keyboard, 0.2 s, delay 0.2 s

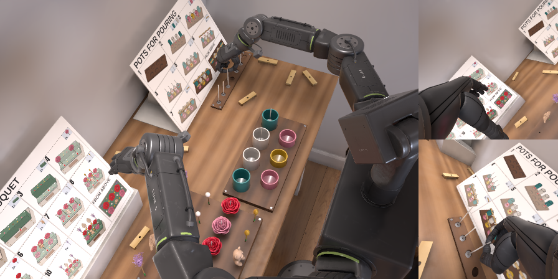R 16 1119 1102, 0 100 0, -100 0 -10, 0, tips 15 31 90, 16 45 91, 6 36 62, -8 34 55, -18 33 50. L -191 861 539, 0 100 0, 83 0 -56, 81, tips 13 10 103, 18 -89 104, 3 -90 105, -11 -90 102, -24 -88 86. Base. Camera 1993, -3 81 59, 100 4 0

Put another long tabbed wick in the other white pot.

R> r9 s2
